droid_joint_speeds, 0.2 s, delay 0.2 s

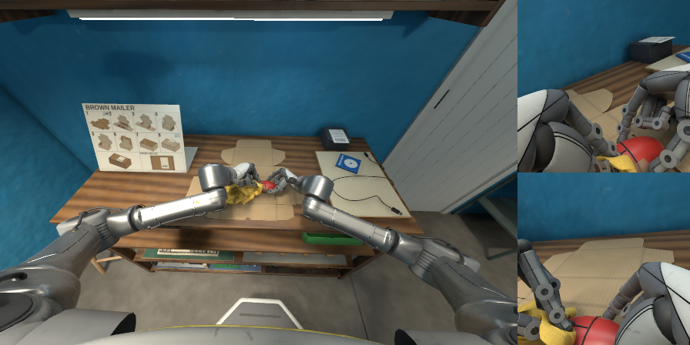R joints 28 39 -56 113 18 -42 91, 590 -18 848, -1 71 -70, 100 2 1, 28, tips 14 23 133, 14 85 136, 7 48 68, -11 47 60. L joints 35 42 -60 119 17 -53 75, 582 33 869, 5 -43 -90, -95 25 -17, 0, tips 18 -46 134, 28 -55 136, 5 -52 136, -11 -48 130. Torso joints 731. Base. Head 3 47. Camera 133 4 1429, 67 3 -74, 5 -100 0

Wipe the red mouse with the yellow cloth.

[0.00, 0.00, 0.00, -0.01, 0.01, 0.00, 0.00, 0.88, 0.005, 0.004, 0.000, 0.000, 0.000, 0.000, 0.000, 0.000, 0.000, 0.000, 0.000, 0.000, -0.08, -0.08, 0.00, 0.02, -0.20, -0.01, 0.00, 1.00, 0.007, -0.036, -0.028, -0.008, 0.020, -0.012, -0.001, 0.010, -0.008, 0.000, 0.008, -0.003, 0.000, 0.000, 0.000, 0.00, 0.00, 0.00]
